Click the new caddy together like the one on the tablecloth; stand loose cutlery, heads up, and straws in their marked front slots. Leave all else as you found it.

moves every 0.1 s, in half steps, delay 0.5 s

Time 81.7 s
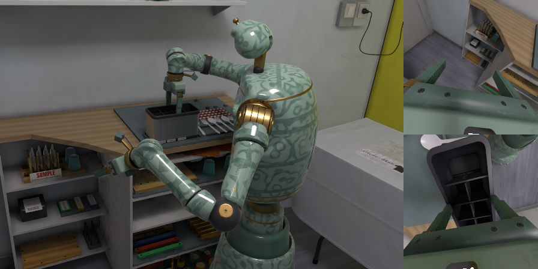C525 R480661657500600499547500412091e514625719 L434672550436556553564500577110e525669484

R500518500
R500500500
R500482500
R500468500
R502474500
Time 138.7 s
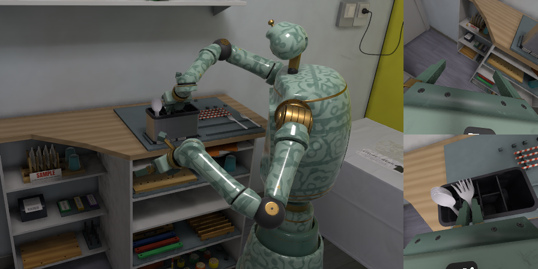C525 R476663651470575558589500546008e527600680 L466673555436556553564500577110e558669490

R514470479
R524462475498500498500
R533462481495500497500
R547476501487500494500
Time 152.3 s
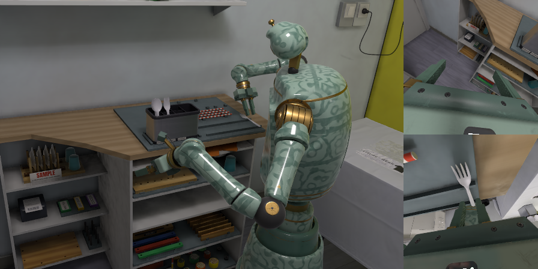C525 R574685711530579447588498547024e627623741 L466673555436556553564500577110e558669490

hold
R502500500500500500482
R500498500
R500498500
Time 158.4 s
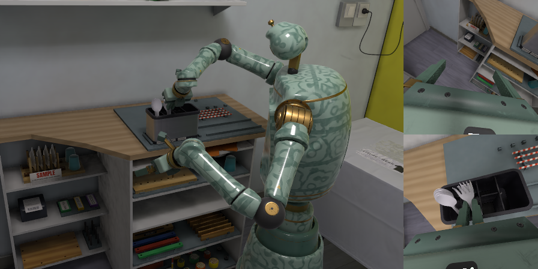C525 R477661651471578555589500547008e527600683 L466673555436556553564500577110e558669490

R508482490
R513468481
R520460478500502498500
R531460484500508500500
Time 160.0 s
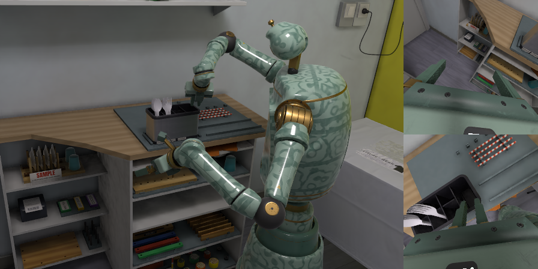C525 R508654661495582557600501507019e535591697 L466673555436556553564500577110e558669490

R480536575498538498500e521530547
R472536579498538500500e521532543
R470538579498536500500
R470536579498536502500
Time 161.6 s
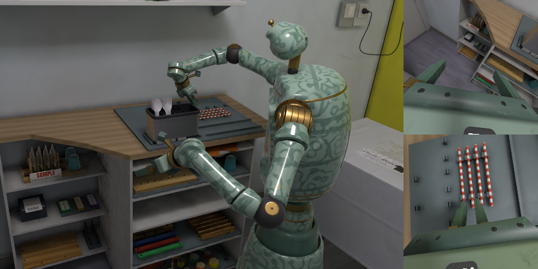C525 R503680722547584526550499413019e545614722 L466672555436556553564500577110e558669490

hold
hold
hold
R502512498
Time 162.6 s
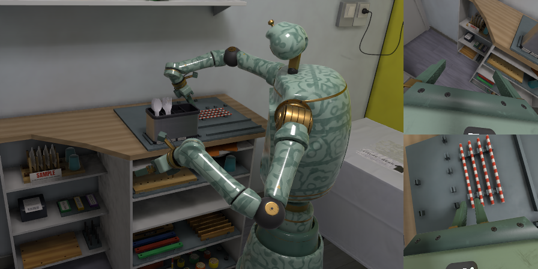C525 R502683724548584524546500411019e545616722 L466672555436556553564500577110e558669490

hold
hold
R502500500500500500490
hold
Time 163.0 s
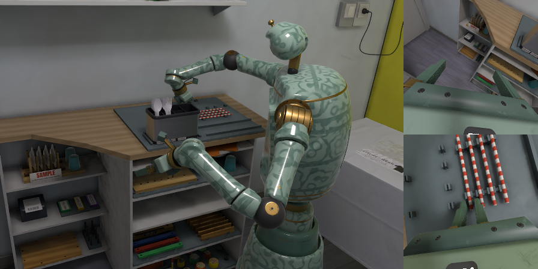C525 R502690724547585525547500411019e544620722 L466673555436556553564500577110e558669490

hold
hold
R502490498496500503500
R504472497495500507500
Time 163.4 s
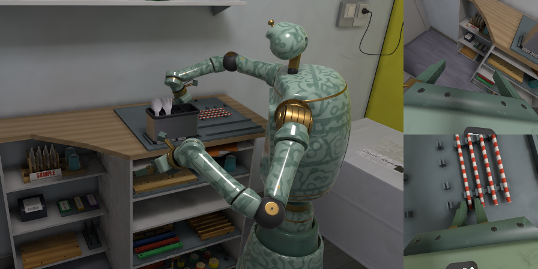C525 R502691724547585525547500412014e544621722 L466672555436556553564500577110e558669490

R504450491494502511500
R502436481491502518500e539474531
R501428461486502525500
R501424441485502529500
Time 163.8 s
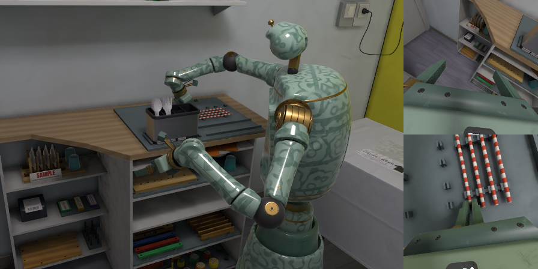C525 R502691725546585525547500412008e545620722 L466673555436556553564500577110e558669490

R500424427486502531500
R499422423484502532500
R499420421482502532500
R499420421482504532500
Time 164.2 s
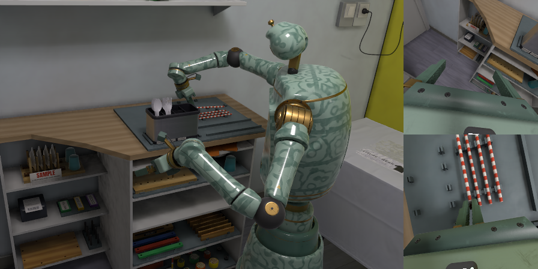C525 R502680721536591520546501411008e553614729 L466672555436556553564500577110e558669490

R499420421484504534500
R499418421484502534500
R499418421482502532500
R499418421482502532500
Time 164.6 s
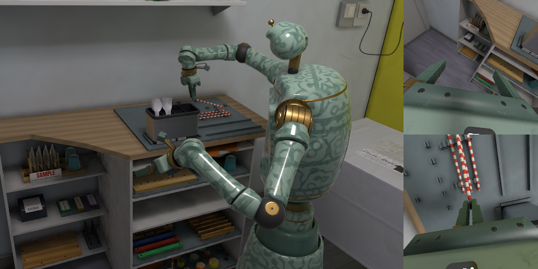C525 R502663706513599508545502411008e560611734 L466673555436556553564500577110e558669490

R499418421484502534500
R499416423484502534500
R497418423482502532500
R492424428482502534500
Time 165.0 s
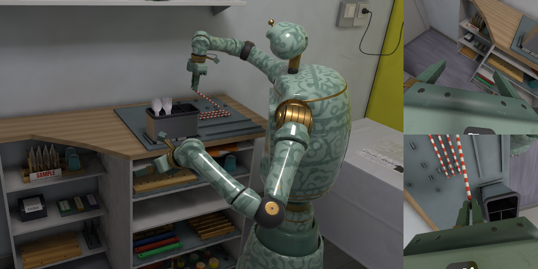C525 R501645688487599496542502409008e563609735 L466673555436556553564500577110e558669490

R482438436484500534500
R467454447484500534500
R455470458484500534500
R449482467484500534500
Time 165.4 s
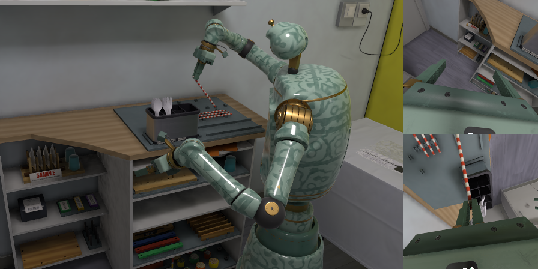C525 R501627671463592485540501408008e560605732 L466672555436556553564500577110e558669490

R455488476487500529500
R466494484492500520500
R482496489496500513500
hold
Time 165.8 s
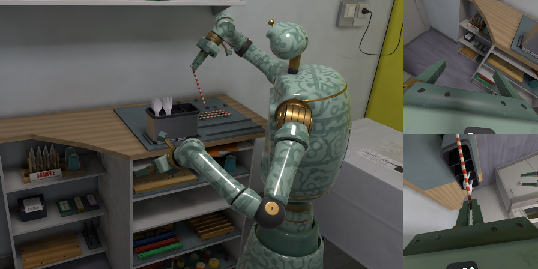C525 R496614658441577475539500408008e555606729 L466672555436556553564500577110e558669490

hold
hold
hold
R497514505
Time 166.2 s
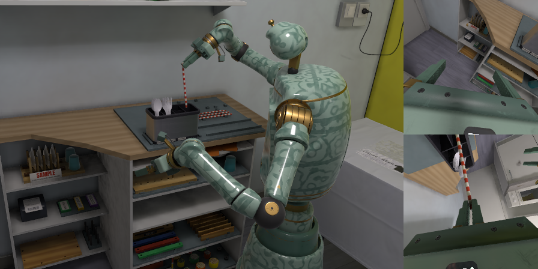C525 R487612653428563470539500408008e553611728 L466673555436556553564500577110e558669490

R491532508500500498500
R488550511501498496500
R488562511501498494500
R489566506503500493500
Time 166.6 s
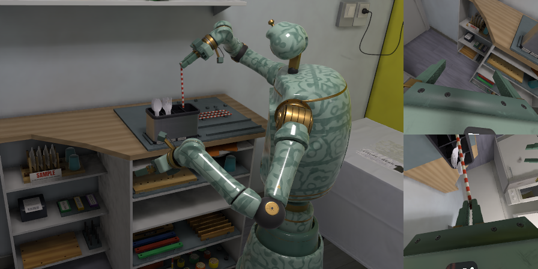C525 R486612653427561470539500408008e553611728 L466672555436556553564500577110e558669490

R490566502505500493500
R489564498504500491500
R491562498502500491500
R494550499503500493500
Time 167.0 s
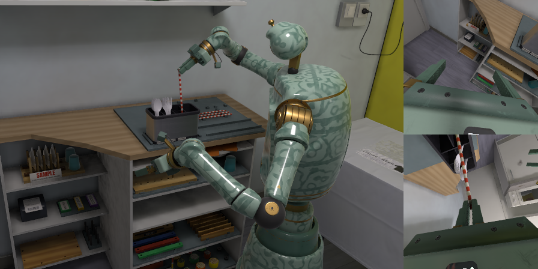C525 R484622655429564469540499408008e554617730 L466673555436556553564500577110e558669490

R496536501503500495509
R498518500
hold
hold
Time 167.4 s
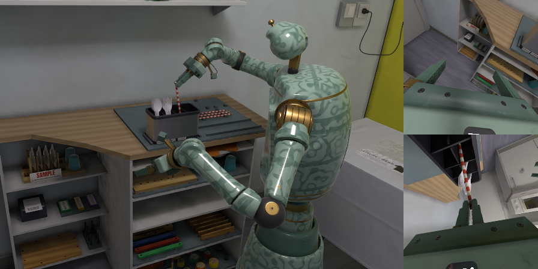C525 R482637655433569471540499408008e553622730 L466673555436556553564500577110e558669490

R504496501
R513486506
R527478511500500498500
R542480516503500493500
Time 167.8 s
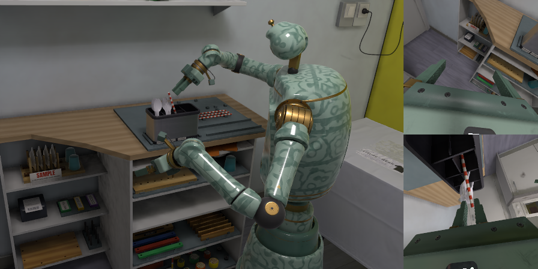C525 R481642655435571472540500408017e553624729 L466672555436556553564500577110e558669490

R553490522508500486500
R565506530510500478500
R574518535513498471500
R581524537514498467500
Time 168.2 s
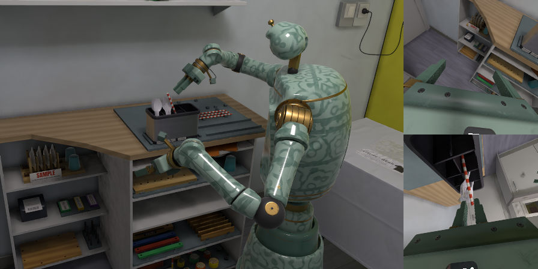C525 R484640656435571472540500408017e554623731 L466673555436556553564500577110e558669490

R583526539516498466500
R573528541516498466500
R558530546516498464500
R533538553516498464500
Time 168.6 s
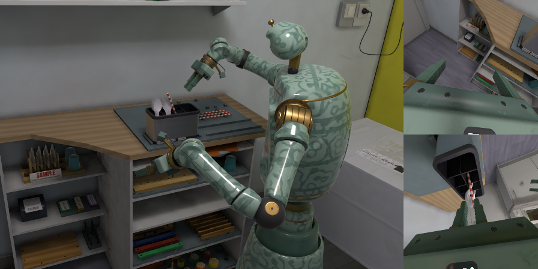C525 R497640662447581477540500408017e560618735 L466673555436556553564500577110e558669490

R511546559516498466500
R496550564516500466500
R487552568516500466500
R485552568516498466500
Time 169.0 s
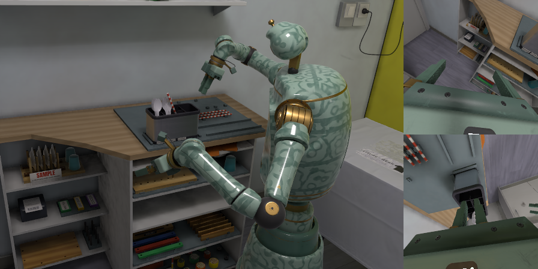C525 R513646672469594486542501409017e566616738 L466672555436556553564500577110e558669490

R485550568518498466500
R485550570518498468500
R485550570516498468500
R485550570516498468500
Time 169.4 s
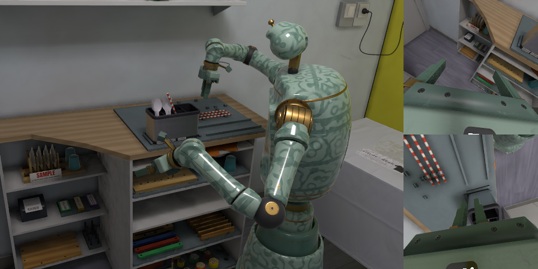C525 R512657685494600497543500409017e566616737 L466672555436556553564500577110e558669490

R483548569518498468500
R482544565516498468500
R485540558515498473500
R488530545512498479500
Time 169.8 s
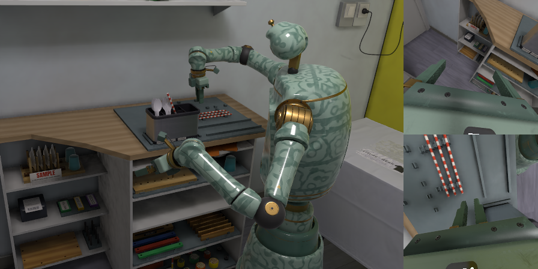C525 R509668701520598509544500410017e560615734 L466672555436556553564500577110e558669490

R492520530508498486500
R497510515505498495500
hold
hold
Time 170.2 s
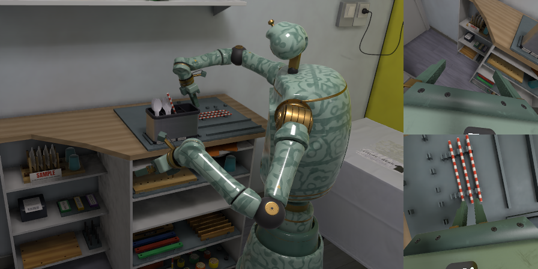C525 R506679715542589520545499411017e550615727 L466673555436556553564500577110e558669490

R500498500
hold
hold
hold
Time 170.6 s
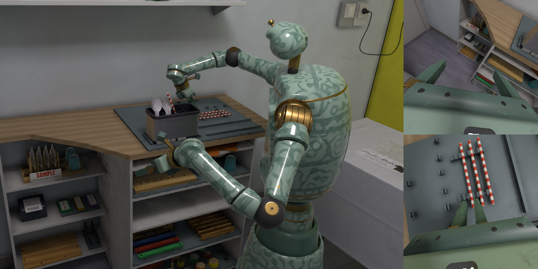C525 R505681719547585524546499411017e546615724 L466672555436556553564500577110e558669490

R504512497
R506524497
R506532499
R504534499
R502530500
R502524500
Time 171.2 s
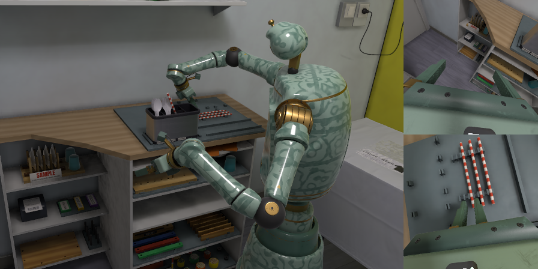C525 R504681719547585524546500411017e547615724 L466673555436556553564500577110e558669490

R500514500
hold
hold
R502498500502500500492
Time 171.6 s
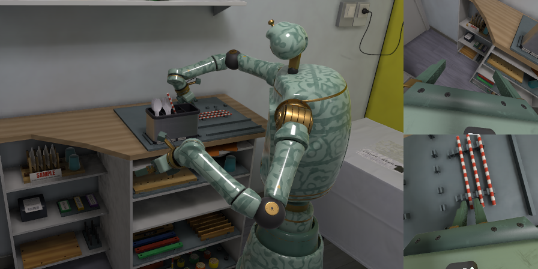C525 R505689718547585524546500411017e546620724 L466673555436556553564500577110e558669490

hold
hold
hold
R502496498498500500500
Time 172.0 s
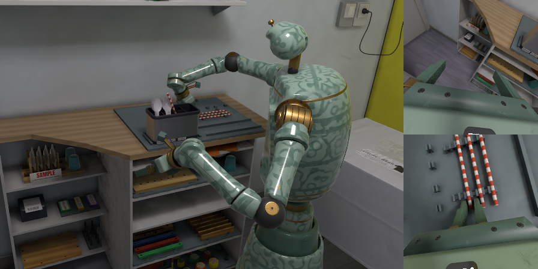C525 R505692719547585524546500411017e546621724 L466672555436556553564500577110e558669490

R502480498497500505500
R501462496496500509500
R502442487491500516500
R501430475488502521500
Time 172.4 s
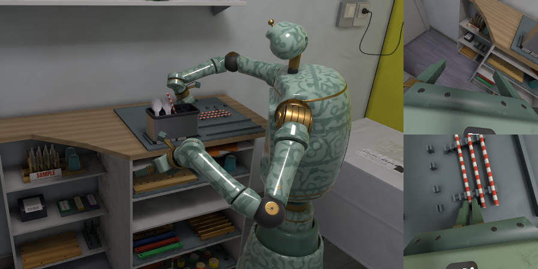C525 R505691719547585525546501411008e546621723 L466673555436556553564500577110e558669490

R500424455487502527500
R498424437486502531500
R497422429484504532500
R496422427484504532500
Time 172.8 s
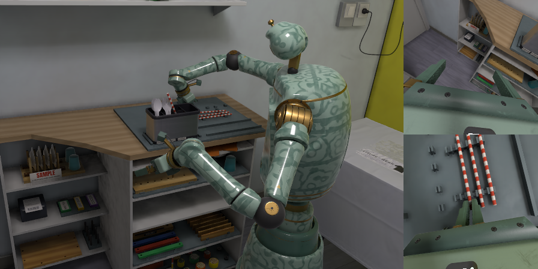C525 R505686718543588523546500411008e550617727 L466673555436556553564500577110e558669490

R495420430484502534500
R495418430482502534500
R496418427482502532500
R496418427484504532500
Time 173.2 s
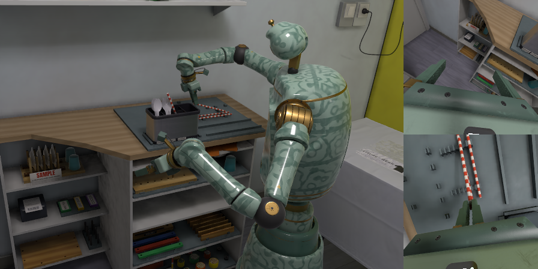C525 R505669707522597513545501411008e558612733 L466673555436556553564500577110e558669490

R494418428484504534500
R495416430482502534500
R497416429482502532500
R495418430484502534500
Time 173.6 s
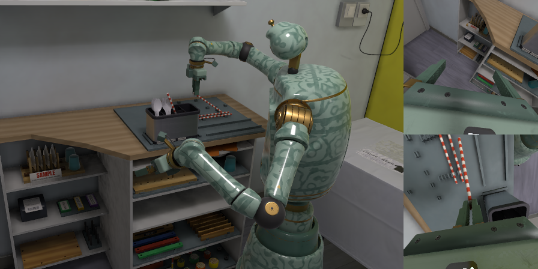C525 R504651691497600500543501410008e562610734 L466672555436556553564500577110e558669490

R489424433484502534500
R484432438484500534500e479500486
R472446448484500534500
R459462457484500534500
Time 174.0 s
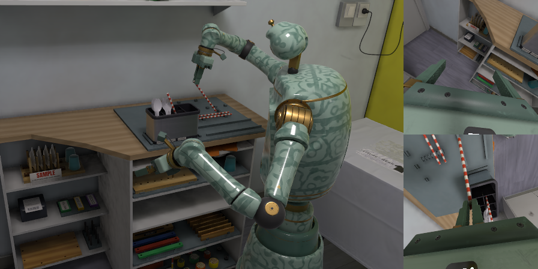C525 R502633676472595489540501409008e561607733 L466672555436556553564500577110e558669490

R450478465484500534500
R450488473486500531500
R462492481490500524500
R475494486493500516500
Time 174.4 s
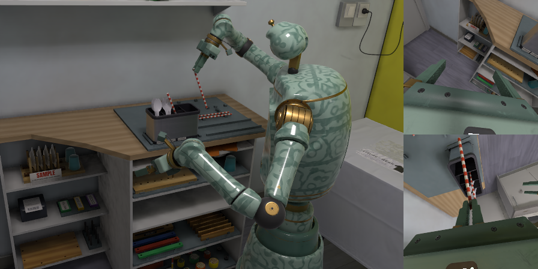C525 R499617661449583478539500408008e556606730 L466673555436556553564500577110e558669490

hold
R498500498
R500500502500500502500
hold
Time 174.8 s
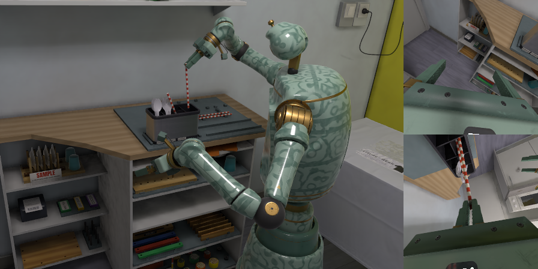C525 R489613654431566471539499408008e553611728 L466673555436556553564500577110e558669490

hold
hold
R498514500
R494532503502500498500
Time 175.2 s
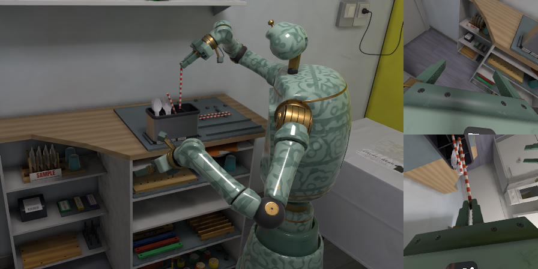C525 R486612653428562469539499408008e552612728 L466672555436556553564500577110e558669490

R493550503503500495500
R490562502503500495500
R490568500503500493500
R491566498502500491500
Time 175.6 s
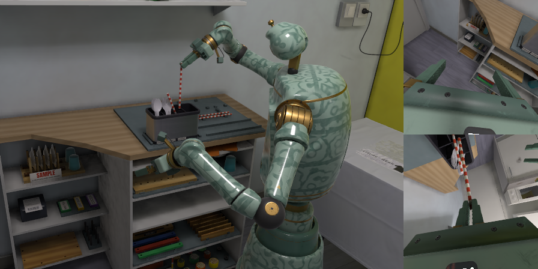C525 R486613653428562469539500408008e552613728 L466672555436556553564500577110e558669490

R493564497504500491500
R493560497504500491500
R493548497503500493500
R496534499501500496509
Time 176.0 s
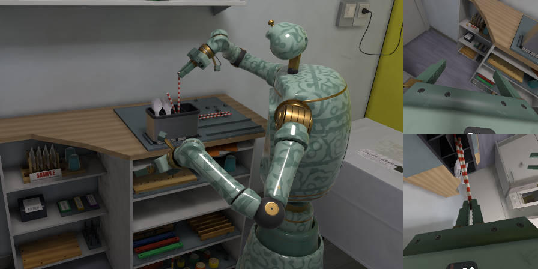C525 R484626654430565470539500408008e552619729 L466673555436556553564500577110e558669490

R498518500
hold
hold
hold
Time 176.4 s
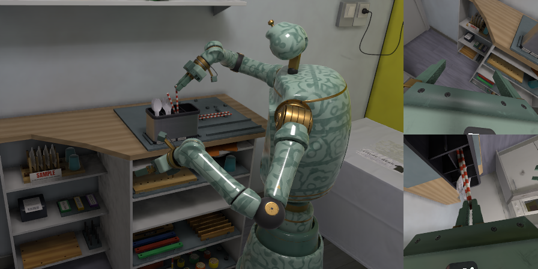C525 R482639653434570472539500408008e551624728 L466673555436556553564500577110e558669490

hold
R504496501
R513486506
R526478509502500498500
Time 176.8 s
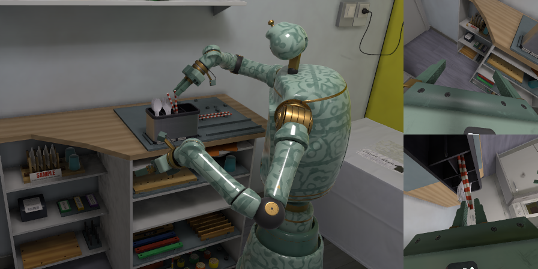C525 R482642653435571472539500408017e551625728 L466672555436556553564500577110e558669490

R540480517505498493500
R550490525506498487500
R561504531510500478500
R568516536513500471500
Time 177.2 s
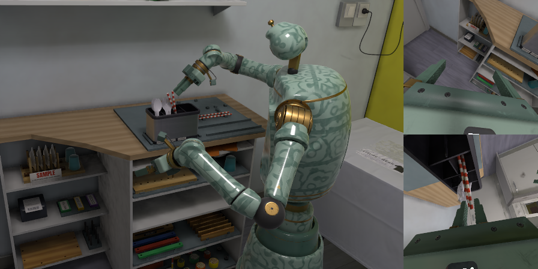C525 R482641653435571472539500408017e551625728 L466673555436556553564500577110e558669490

R572522537514498469500
R575524541516498466500
R571526543516498464500
R564530545516498464500
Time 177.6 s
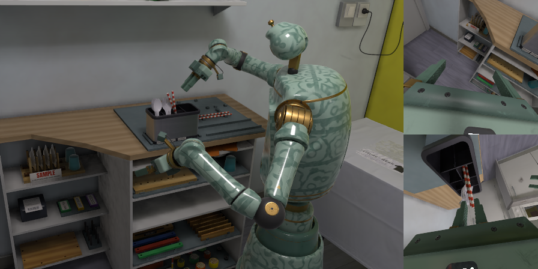C525 R493639659442578476540500408017e557620732 L466672555436556553564500577110e558669490

R542538551516498464500
R521544555518498466500
R503550558518498466500
R493552560516498466500
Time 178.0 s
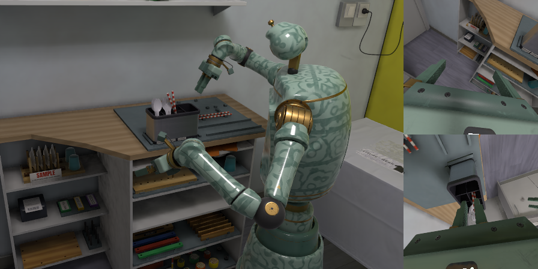C525 R509644668463592484541501409017e563616736 L466672555436556553564500577110e558669490

R489552561516498466500
R487552561516498466500
R487552561516498468500
R487552561518498468500
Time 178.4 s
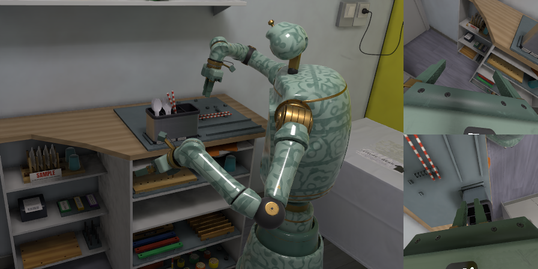C525 R515653679488599496543501410017e565615737 L466673555436556553564500577110e558669490

R489550561518500468500
R487548561516498468500
R489546557515498471500
R490542553515498473500
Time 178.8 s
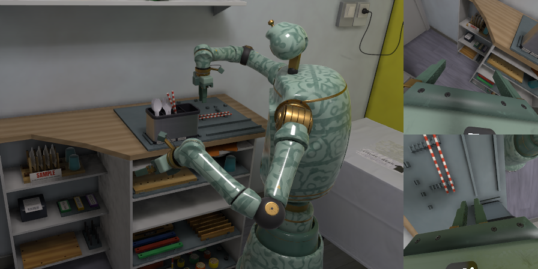C525 R512665693514599507545500411017e561615734 L466673555436556553564500577110e558669490

R491532540512498479500
R493520526508498488500
R498508513503500495500
R501502504502500498500
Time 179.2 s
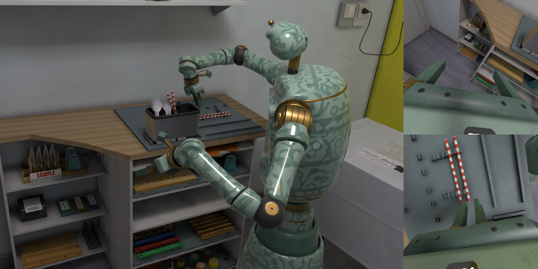C525 R509676706537591519546499411017e553615729 L466673555436556553564500577110e558669490

hold
hold
hold
hold
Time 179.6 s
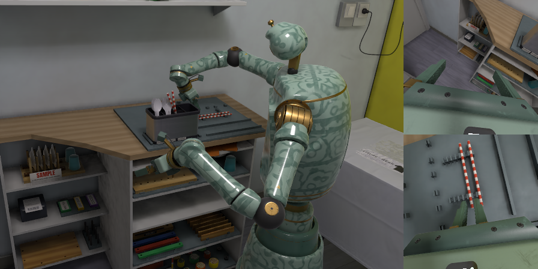C525 R508681712547585524546499411017e547615725 L466673555436556553564500577110e558669490

hold
R502510498500500502500
R504524499
R504532499
R502536500
R502532500
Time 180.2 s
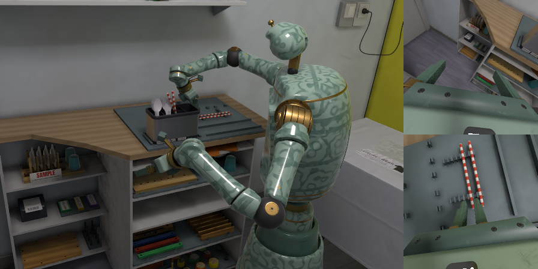C525 R508681713548584525546500411017e547615724 L466673555436556553564500577110e558669490

R502524500
R500512500
hold
hold
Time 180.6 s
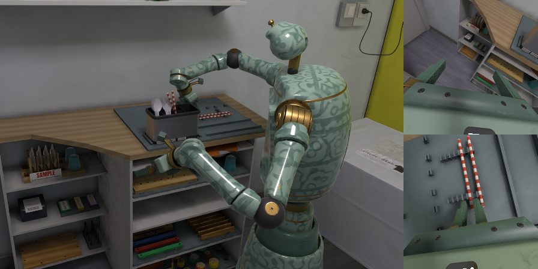C525 R508687712547585525546500411017e547619725 L466673555436556553564500577110e558669490

R502498500500500502492
hold
R502496498
R502480498496500503500
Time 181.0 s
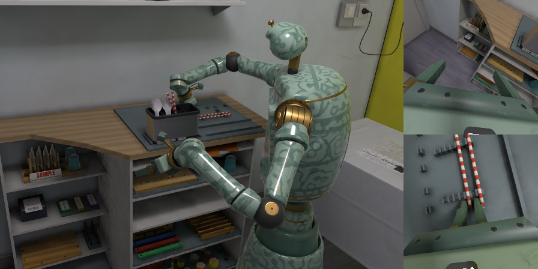C525 R508691712547585525546500411017e547622724 L466672555436556553564500577110e558669490

R503462495494500509500
R502442487491500516500
R500428478490500522500
R496424458487502527500
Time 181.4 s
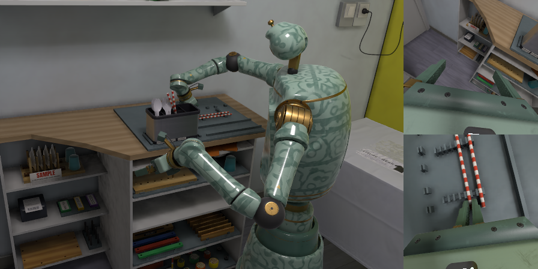C525 R508691713546585525546501411008e547621725 L466673555436556553564500577110e558669490

R493422442486504531500
R492422438484504532500
R492420436484502532500
R492420436484502534500
